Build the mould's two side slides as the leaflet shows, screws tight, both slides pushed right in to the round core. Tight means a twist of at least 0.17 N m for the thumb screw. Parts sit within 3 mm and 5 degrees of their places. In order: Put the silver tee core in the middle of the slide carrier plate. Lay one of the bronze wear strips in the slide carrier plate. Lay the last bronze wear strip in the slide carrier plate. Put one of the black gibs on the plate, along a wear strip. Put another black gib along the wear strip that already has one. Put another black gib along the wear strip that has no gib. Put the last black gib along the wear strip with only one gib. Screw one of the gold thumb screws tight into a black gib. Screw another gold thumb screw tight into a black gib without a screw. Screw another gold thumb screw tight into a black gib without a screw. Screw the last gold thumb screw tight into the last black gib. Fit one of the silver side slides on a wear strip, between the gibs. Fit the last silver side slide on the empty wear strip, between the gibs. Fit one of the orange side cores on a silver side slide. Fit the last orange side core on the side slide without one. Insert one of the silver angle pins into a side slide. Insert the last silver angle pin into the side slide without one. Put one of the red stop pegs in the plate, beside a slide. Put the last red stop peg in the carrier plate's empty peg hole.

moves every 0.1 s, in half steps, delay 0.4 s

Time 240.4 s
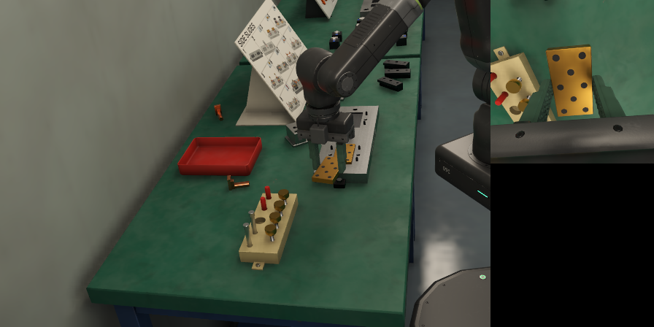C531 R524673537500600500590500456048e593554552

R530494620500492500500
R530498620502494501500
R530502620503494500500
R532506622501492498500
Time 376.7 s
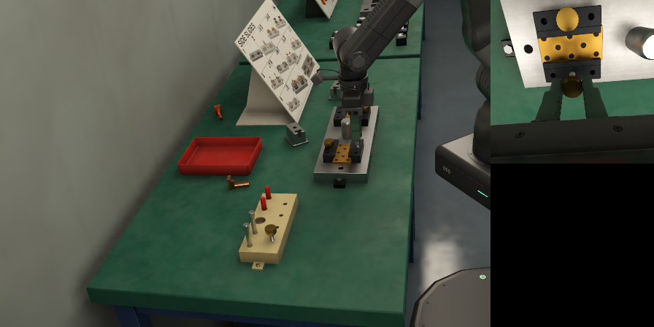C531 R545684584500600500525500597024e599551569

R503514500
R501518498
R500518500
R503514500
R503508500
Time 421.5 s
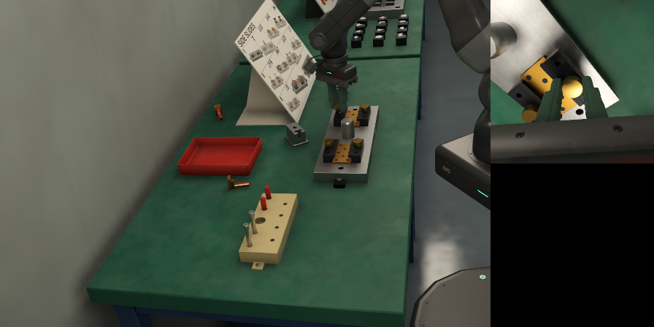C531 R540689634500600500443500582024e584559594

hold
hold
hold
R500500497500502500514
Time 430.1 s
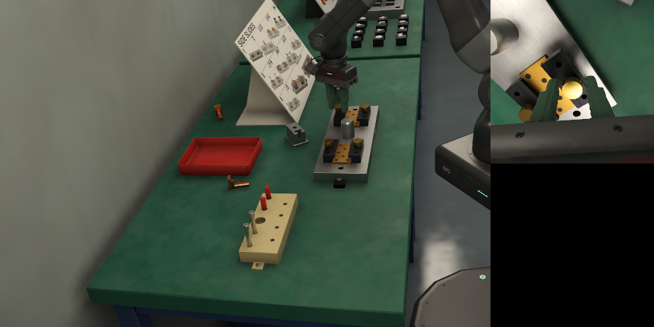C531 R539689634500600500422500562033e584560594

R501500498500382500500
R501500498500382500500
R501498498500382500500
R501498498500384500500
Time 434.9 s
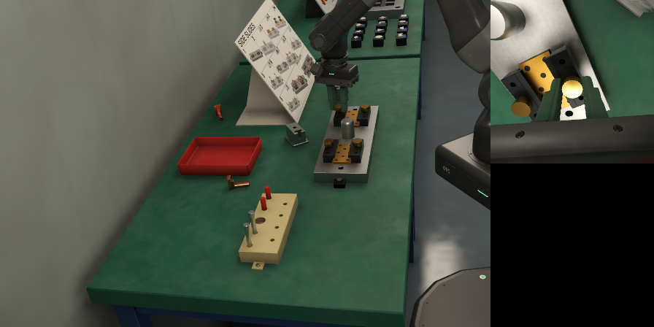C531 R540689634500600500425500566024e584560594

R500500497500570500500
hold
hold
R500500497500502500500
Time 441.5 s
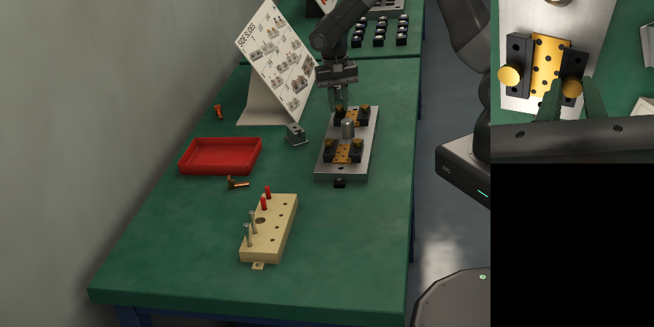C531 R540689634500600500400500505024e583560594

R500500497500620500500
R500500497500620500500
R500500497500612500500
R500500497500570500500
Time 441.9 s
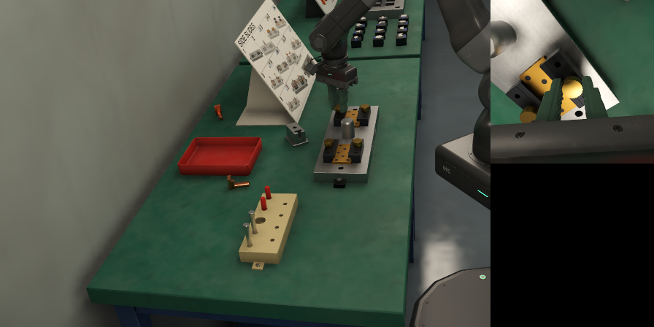C531 R540690634500600500441500581024e583560594

R500500497500526500500
hold
hold
R500500497500500500515
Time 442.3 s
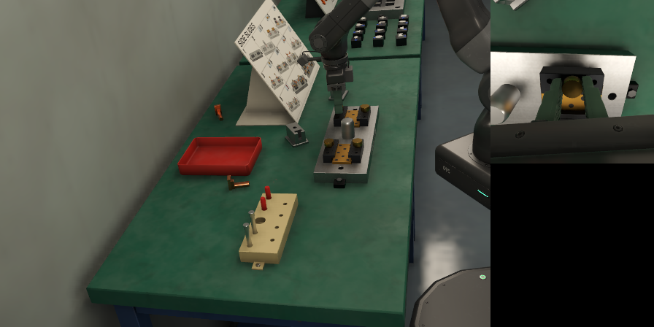C531 R540690634500600500519500598024e583560594

R500500497500500500510
hold
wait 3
R503498500500492500500
R503498500500452500500
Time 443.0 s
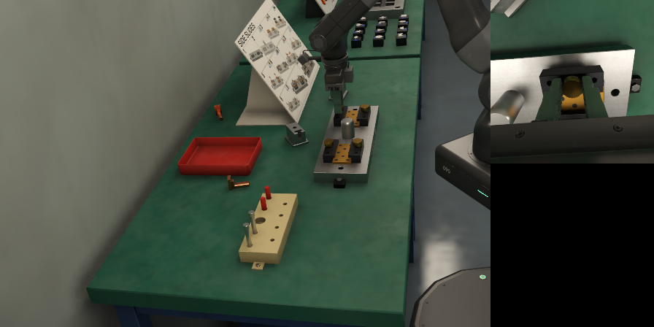C531 R540690634500600500524500597024e583560594

R501498498500408500500
R501500498500388500500
R501500498500384500500
R503498500500384500500
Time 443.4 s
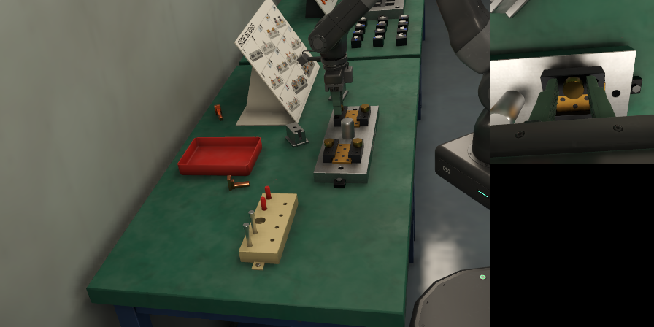C531 R539690634500600500522500598034e583560594

R501498498500384500500
R501498498500384500500
R501500498500384500500
R501500498500384500500
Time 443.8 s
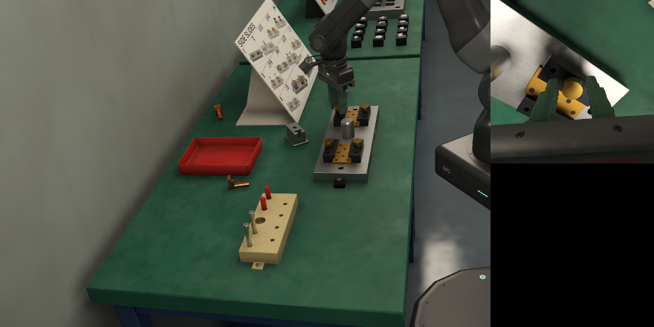C531 R539690634500600500447500585034e583560594

R501498498500384500500
R501498498500384500500
R503498500500384500500
R503500500500384500500
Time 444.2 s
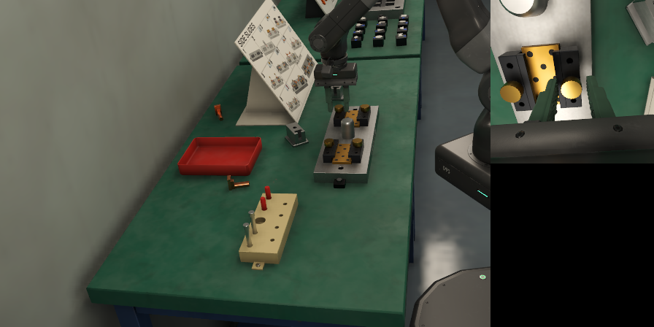C531 R539690634500600500401500514034e583560594

R501498498500384500500
R501498498500384500500
R501498498500384500500
R501500498500384500500
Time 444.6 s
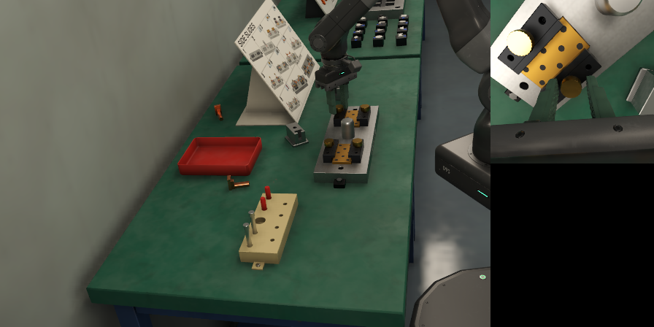C531 R540690634500600500426500432034e583560594

R501500498500384500500
R501498498502384501500
R501498498502390501467
R501498498500432500500
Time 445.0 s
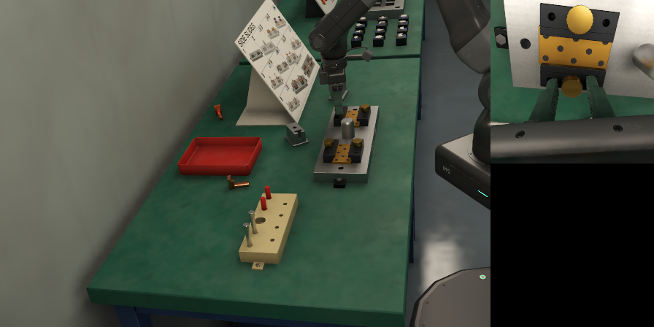C531 R540690634500600500505500400034e583560594

R501500498500476500500
hold
hold
hold
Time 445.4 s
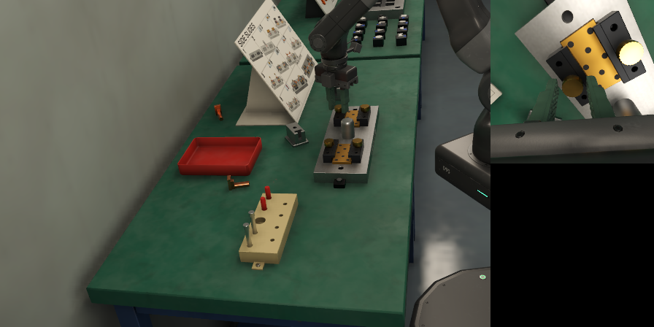C531 R540690634500600500579500439034e583560594

R501500498500510500500
R501500498500550500500
R501500498500592500500
R501500498500612500500
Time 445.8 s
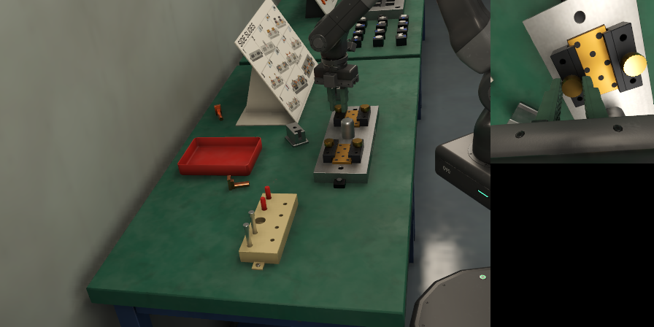C531 R540690634500600500585500447024e583560594

R501500498500616500500
R501500498500616500500
R501500498500616500500
R502500497500616500500
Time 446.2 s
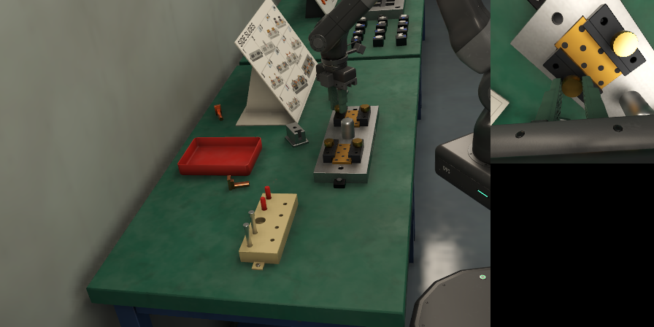C531 R540690634500600500552500414024e583560594

R502500497500616500500
R502500497500616500500
R502500497500616500500
R501500496500616500500
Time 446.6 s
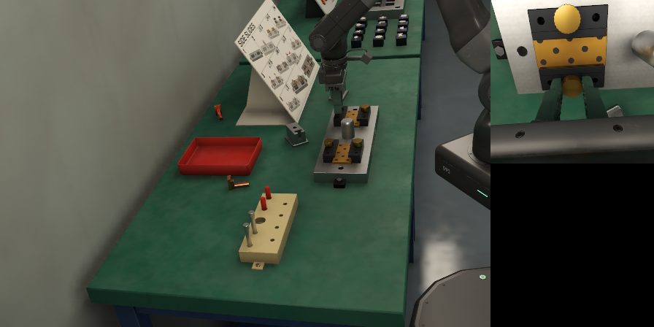C531 R540690635500600500467500406024e583560594

R501500496500618500500
R500500497500618500500
R500500497500618500500
R500498500500620500500
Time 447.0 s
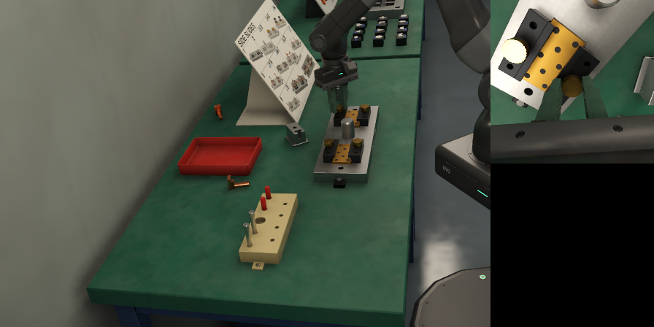C531 R540690635500600500407500464024e583560594

R501498498500620500500
R501498498502620501500
R501498498502618501500
R501498498500618500500
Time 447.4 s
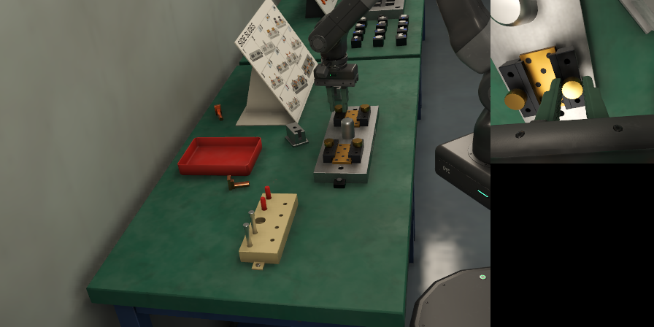C531 R540690634500600500413500548025e583560594

R504500498500612500500
R504500498500570500500
R502500497500528500500
hold
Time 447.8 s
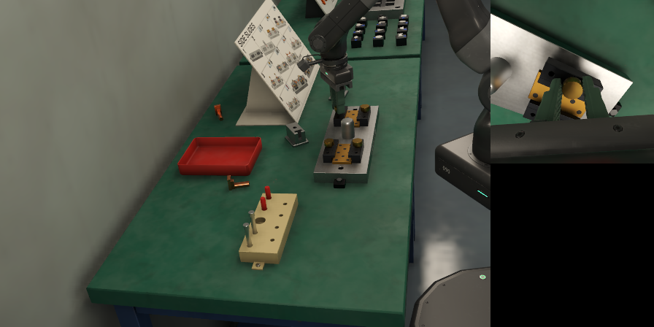C531 R539690634500600500482500598025e583560594

hold
R502500497500500500514
R502500497500500500511
hold
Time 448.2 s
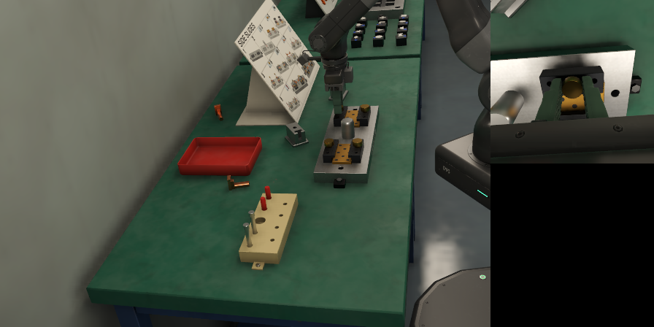C531 R540690634500600500524500597024e583560594

hold
R501498498
hold
hold
R501488498
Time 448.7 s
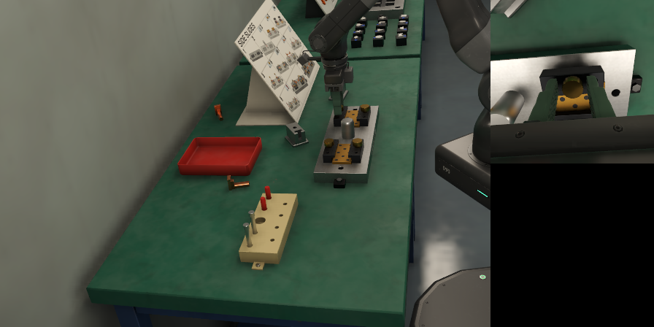C531 R540690634500600500524500597036e583560594

R501476498500500500540
R497468498500498500540
R491466495500494500540
R470470489500482500540
R447478484500470500540
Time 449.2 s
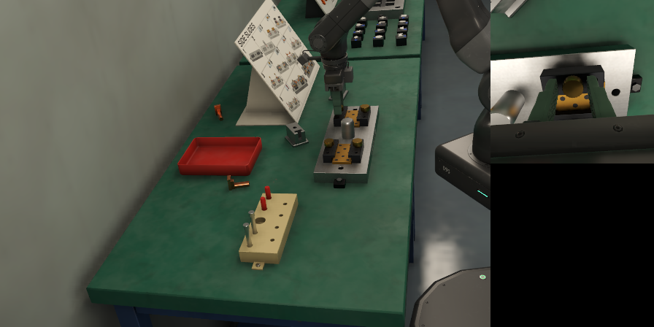C531 R540689634500600500524500597035e584560594

R420492475500458500519
R405504471500448500500
R405516471500448500500
R417524473499454502500
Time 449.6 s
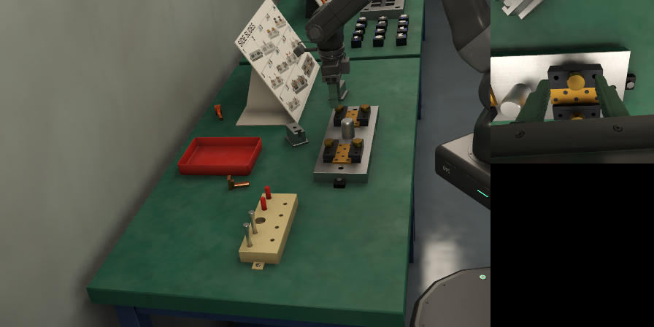C531 R536682633500600500518500598065e586558591

R442530480499468502500
R467534490499482502500
R488528496500492503500
R498520499
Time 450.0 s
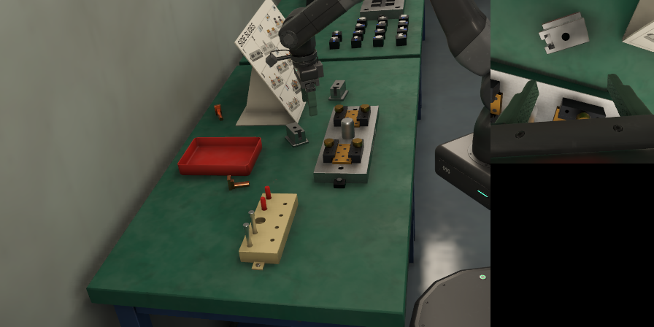C531 R517683628501600500482500598084e575563590

R504510498500500500500
R503502500500500500500
hold
hold
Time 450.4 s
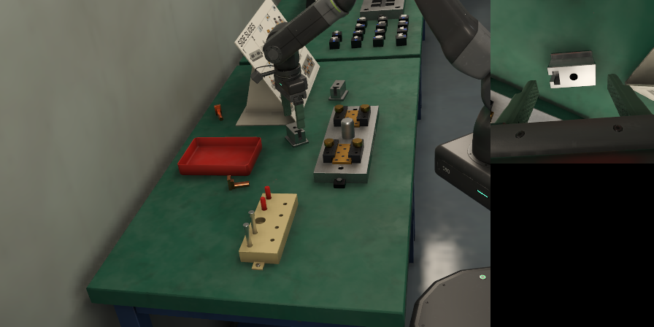C531 R508690626500600500466500594084e567569590

hold
hold
R501510498
R501522498500502500500
R501526498
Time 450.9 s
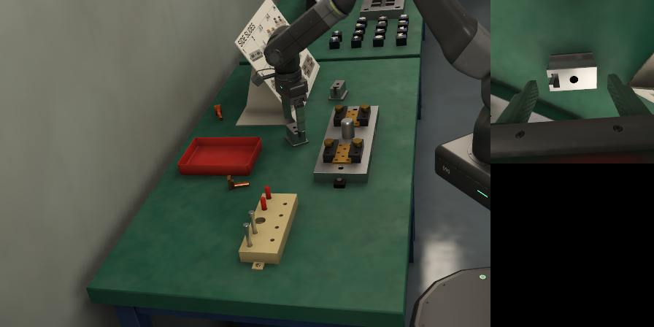C531 R508691626500600500466500594084e566570590

R501526498
R503520500
R503512500
R503504500
hold
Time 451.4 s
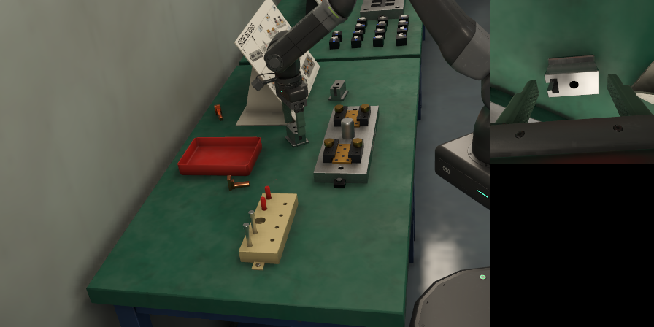C531 R508695626500600500467500594084e564571591

R503498500500500500460
R501498498500500500460
R501500498500500500460
hold
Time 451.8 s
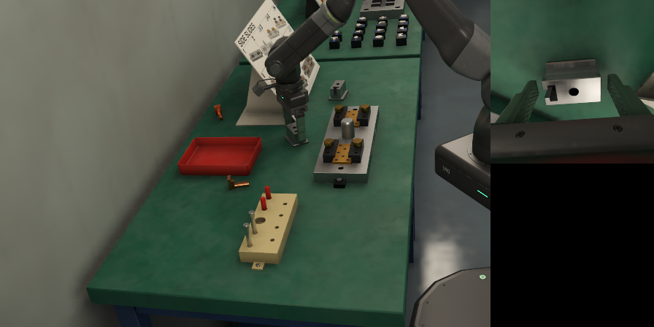C531 R508699626500600500467500594084e562573592

R503498500502500501460
R503496500502500501490
R503498500500500500490
R503498500500500500490
hold
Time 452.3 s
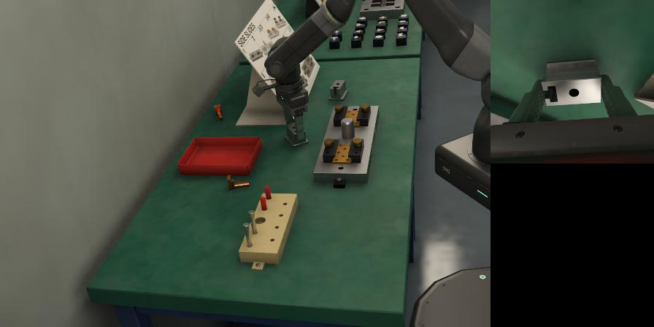C531 R508699626500600500467500594064e562573592

hold
hold
hold
hold
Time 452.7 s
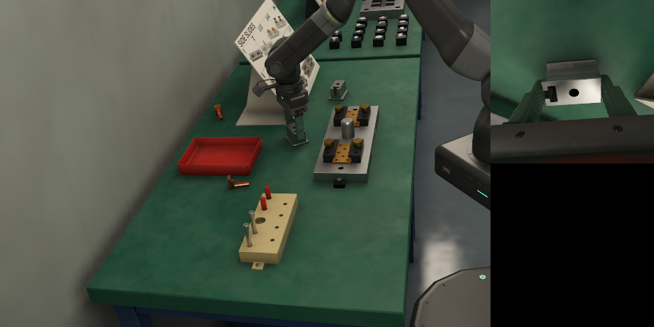C531 R508699626500600500467500594064e562573592

hold
R504496498
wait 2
R503496500
hold
R503494500
R503486500
R503474500
R504458501
R508438503500502500500
R518420509500508500500
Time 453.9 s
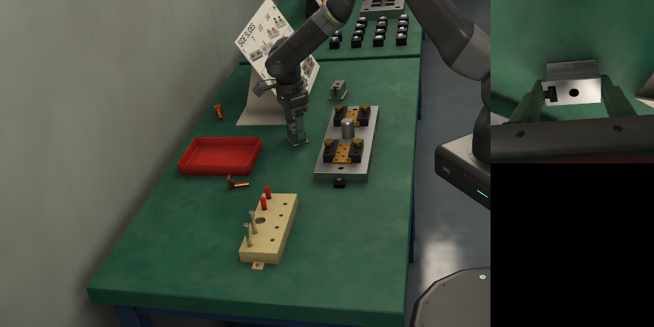C531 R508699626500600500467500594064e562573591

R533412516500512500500
R553422526502518501500
R570436537502526501500
R587456548500534500500
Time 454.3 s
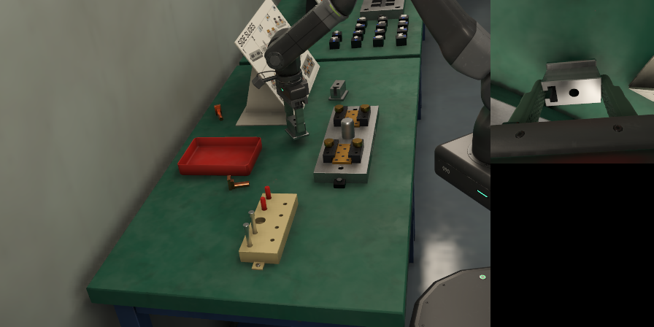C531 R509691626500600500467500594064e567569590

R599472555500538500500
R605488557500538500500
R604500556500538500500
R591514549500534500500
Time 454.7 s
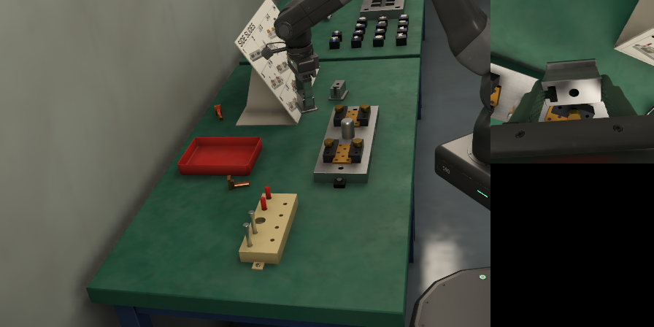C531 R519675632500600501481499598064e580560590

R576528539501528498500
R553536526501520498500
R529538515500510500500
R511532506500504500500
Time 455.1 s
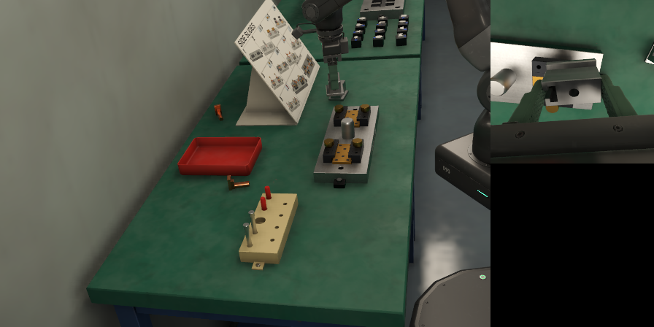C531 R541673644500600500509500600064e593556593

R503520500
R500506497
hold
R501496498
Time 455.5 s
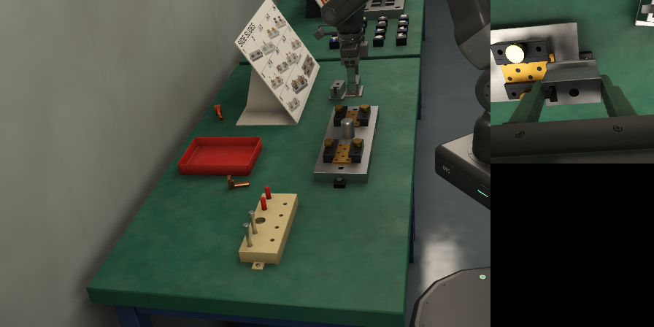C531 R553681650500600500524500597064e594556598

hold
hold
hold
hold
R500496497
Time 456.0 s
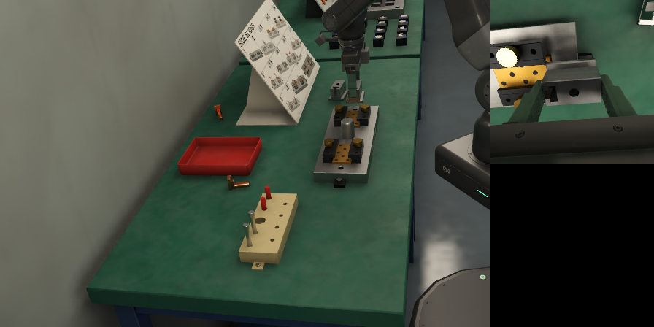C531 R553684650500600500525500597064e592558600

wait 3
R500502500
R500512500500500497500
R500516500
R500514500
R501508498
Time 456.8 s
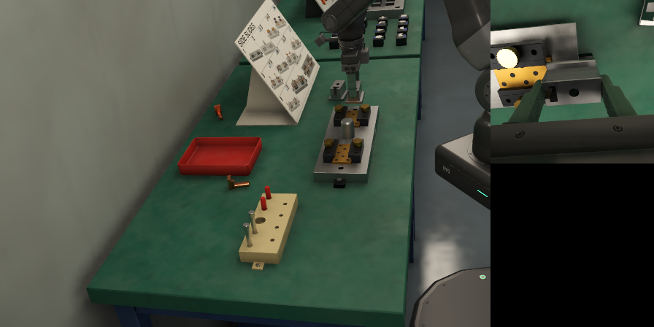C531 R553684650500600500525500597064e592558600

R502504497
R502498494
R499496492
R497494490
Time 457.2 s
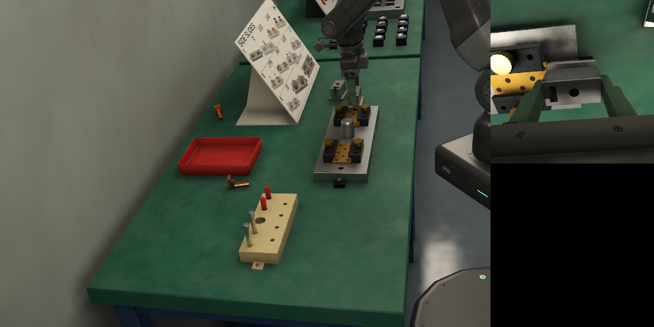C531 R553689651501600500525500597064e589560602

R499496492
hold
R502494497
hold
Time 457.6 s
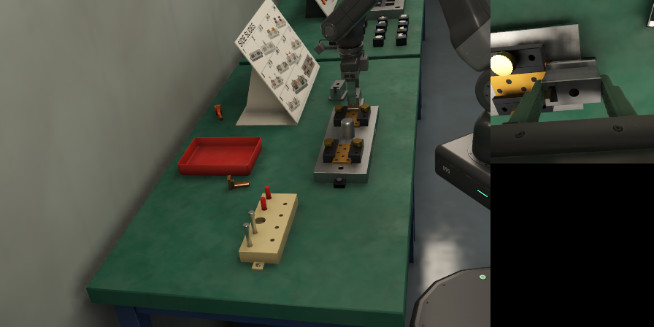C531 R552689649501600500525500597064e588560602

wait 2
R498494486
R494494472
R493494464
R494494462
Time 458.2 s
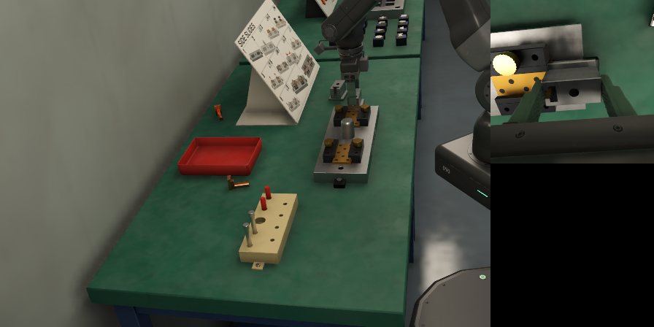C531 R552689649501600500525500597064e588560601

R494494462
R494494462
R493494464
R493494467
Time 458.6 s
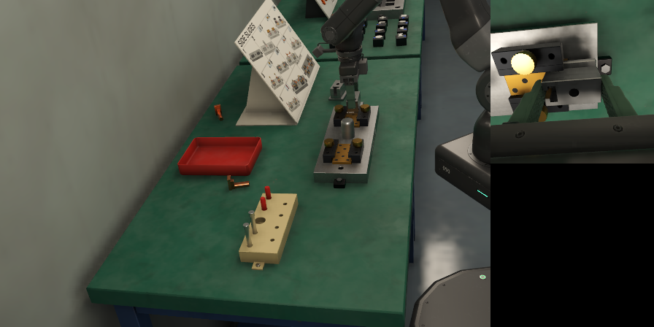C531 R551689643501600500525500597064e588559599

R494494472
R496494476
R498494483
R500494490
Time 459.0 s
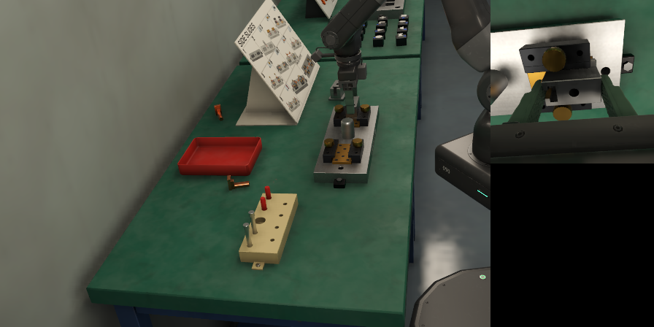C531 R549689635501600500525500597064e588558595

R502494494
hold
hold
hold
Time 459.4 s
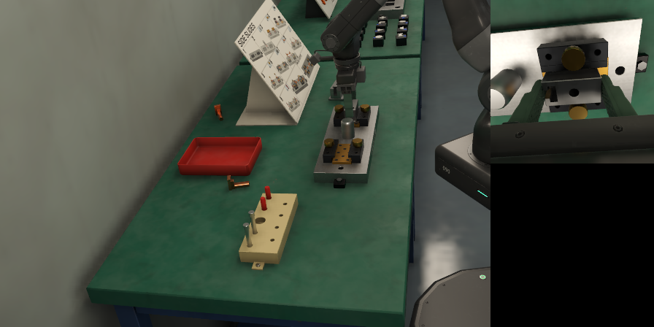C531 R548689631501600500525500597064e588557592

R501498498500500500514
R501498498500500500510
hold
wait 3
R501494498
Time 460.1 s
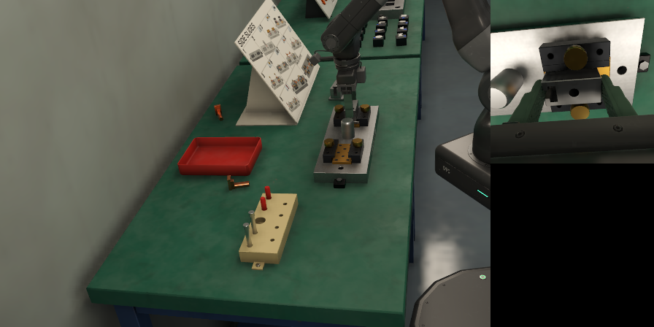C531 R548690631501600499525500597064e588557592

R501482498
R503470500
R503462500
R500456510500500500510
R498454529
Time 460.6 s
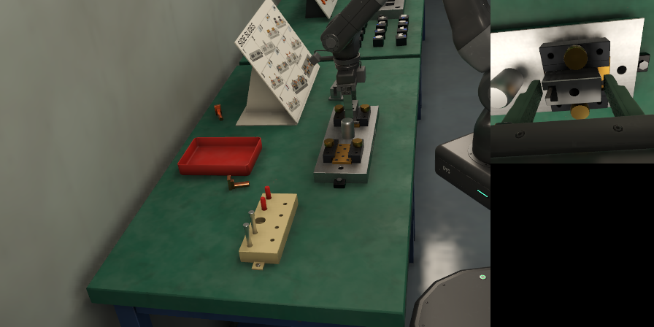C531 R548689631501600500525500597074e588557592

R497460556500504500500
R496472586502508501500
R494486608502508501500
R494498617500508500500
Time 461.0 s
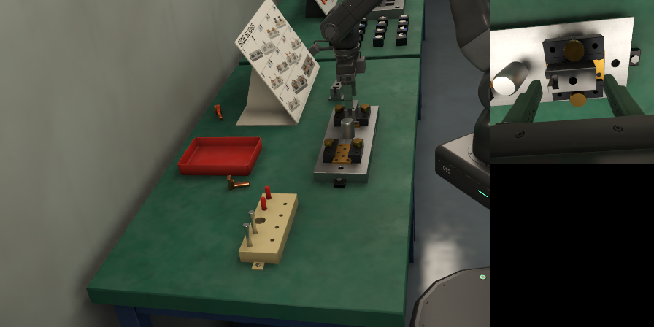C531 R548681632501600500525500597074e593554589

R492506621500508500500
R493514619502508501500
R495526613502508501500
R495536603503508500500
